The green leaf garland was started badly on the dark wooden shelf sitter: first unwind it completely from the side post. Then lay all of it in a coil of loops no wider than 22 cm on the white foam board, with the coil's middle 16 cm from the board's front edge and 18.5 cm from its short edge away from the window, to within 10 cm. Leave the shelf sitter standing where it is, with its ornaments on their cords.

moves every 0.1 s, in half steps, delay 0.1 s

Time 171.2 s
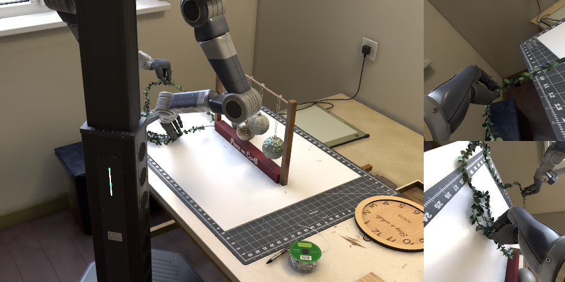C531 R472748676537591520453500588001t515538626i520556627m503553626r487547621l472549609e528677600 L459740777523595521435531431000t516459624i522448626m506448626r488453622l472451609e413678678

hold
R499494497488478497500
R499490497475454497500
R496488499473448498500e533492526
R496490500474448496500e529498541
R496494500474448490500e518504548
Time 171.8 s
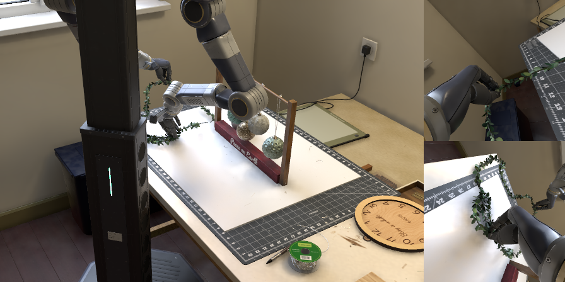C531 R472746676534593516432513572001t515538626i520556627m503553626r487547621l472549609e532676603 L459740777523595521435531431000t516459624i522448626m506448626r488453622l472451609e413678679

R494494500475448488500
R491496496475448486500e482518536
R491498494480448486500e466522521
R494498493489448489500e474516511
R496498494496446494500e485508500
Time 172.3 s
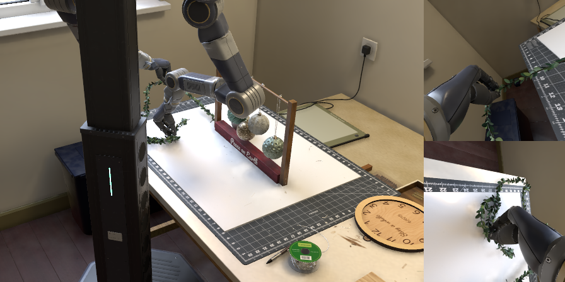C531 R471745676538592512410534526001t515538626i520556627m503553626r487547621l472549609e531679613 L459740777523595521435531431000t516459624i522448626m506448626r488453622l472451609e413678678

R500500496499446497500e490504498
R500502496500446500500e489504496
R498504495500446500500
R500504496500446500500e488506502
R500504496500446500500e483508500
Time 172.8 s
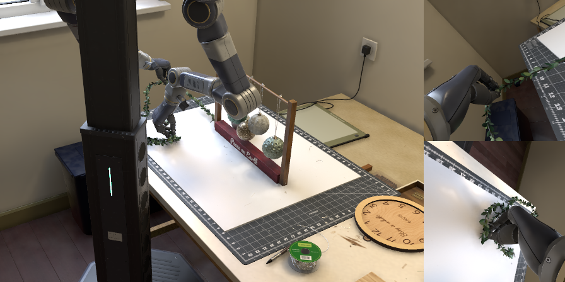C531 R470746675530591528409536478001t515538626i520556627m503553626r487547621l472549609e528680613 L459740777523595521435531431000t516459624i522448626m506448626r488453622l472451609e413678678

R500506496500446500500
R498506495500444500500e477508504
R499508497500446500500
R501508498500446500500e474510505
R499508497500448500500e469512503
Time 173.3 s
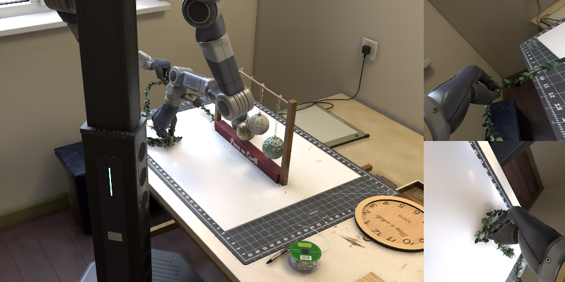C531 R469748675509591540436536432001t515538626i520556627m503553626r487547621l472549609e523682614 L459740777523595521435531431000t516459624i522448626m506448626r488453622l472451609e413677678

R499504497500470500500e477508499
R501500498501490498500
hold
R498500499500500500500
hold
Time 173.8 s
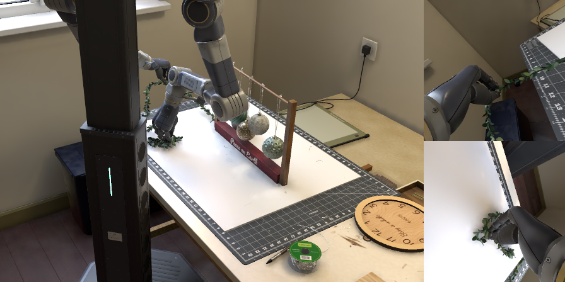C531 R469748675501591541451536421001t515538626i520556627m503553626r487547621l472549609e519684614 L459740777523595521435531431000t516459624i522448626m506448626r488453622l472451609e413678678

Rm502493497
R501500498t501516494i501490496m502498497r500504501l499504501
Rt501501498i501503500m501507499r500511501l499511501
Rt500490499i501512500m500512500r500516501l500518501
Rt499488499i500511499m500512500r501511500l501515500
Rt500488499i500511498r501508499
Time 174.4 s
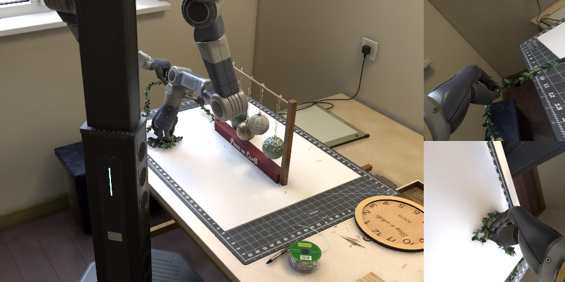C531 R469748675501591541450536421007t515537625i521558626m504559625r487557622l471559610e519684614 L459740777523595521435531431000t516459624i522448626m506448626r488453622l472451609e413678678

Rt500495499i500510498r500505499l501504499
Rt500499500
Ri500506500
Rt500503500i500508501m500499499r500499500l500498500
Rt500509498i500501501m500497499r500498500l500497500
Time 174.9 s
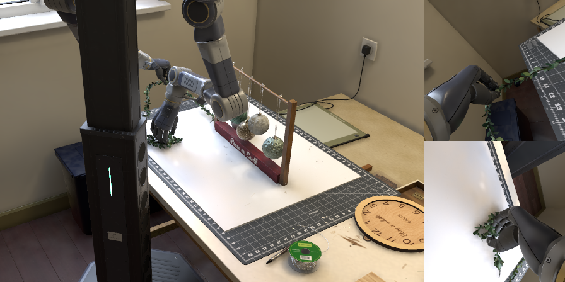C531 R469748675501591541450536421025t515527624i521568623m504567626r487566621l473569609e519684614 L459740777523595521435531431000t516459624i522448626m506448626r488453622l472451609e413678678

Rt501515496i500497501m500496499
R499496497t501515496i500495501m500496499
R498478488t501507498i500497500r500499500l500499500
R498460482500504500500t500501500i500499500r500498500l500499500
R495466491497524501500t500495501i500501500m500501500r500500501l500500501
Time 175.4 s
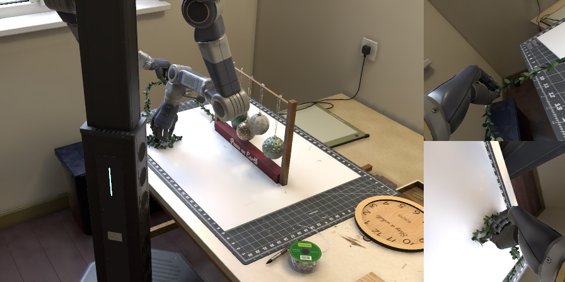C531 R469745674501591541450536421007t516542621i521565624m504562624r487564621l473566609e520683614 L459740777523595521435531431000t516459624i522448626m506448626r488453622l472451609e413678678

R490482505496546500500t499489503i500502501m500504501r500503500l500503500
R487488512493560502500t499486503i500503501m500506501r500505500l500505500
R485490516492568503500t499488502r500505500
R484490518491576505500r500503500
R484490519491582507500
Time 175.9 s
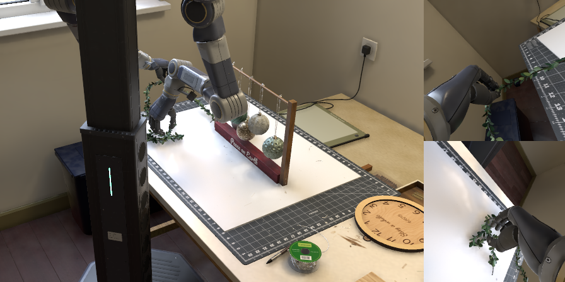C531 R467740676518594530417531454026t515527624i521568625m504568625r487568622l473570609e519683612 L459740777523595521435531431000t516459624i522448626m506448626r488453622l472451609e413678678

R486492520492588510500
R487494521496592511500
R487494521496594511500e511494487
R487494521497594514500
R487494521501596513500
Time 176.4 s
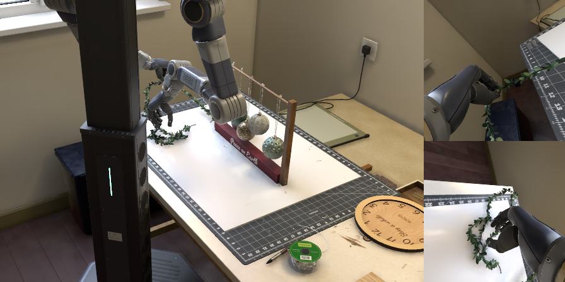C531 R463739681523597504408521533028t515525624i521568625m504568625r487569622l473570609e518683609 L459740777523595521435531431000t516459624i522448626m506448626r488453622l472451609e413678678

R487496521503598514500
R486498518505594515500
R489500517506592511500
R489500517507588509500
R490500515510584508500
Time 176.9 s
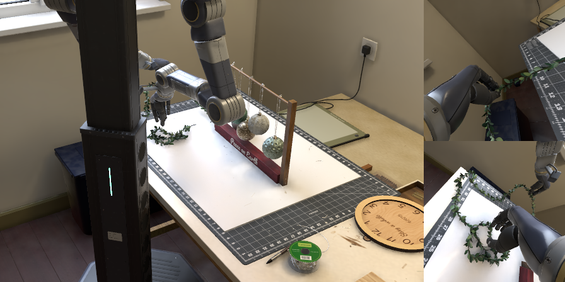C531 R459738686509599493467510594028t515525624i521568625m504568625r487569622l473570609e516683606 L459740777523595521435531431000t516459624i522448626m506448626r488453622l472451609e413677678

R490500515510578506500
R490502513509572506500
R491504512509564504500
R493504508508554501500
R496502505504532501500
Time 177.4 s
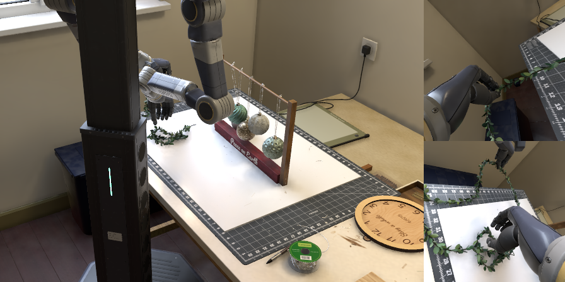C531 R457739691501600499534501594028t515525624i521568625m504568625r487569622l473570609e509686613 L459740777523595521435531431000t516459624i522448626m506448626r488453622l472451609e413677679

R499500502502512501500
hold
hold
R521500495500520500500
R543502493500542500500
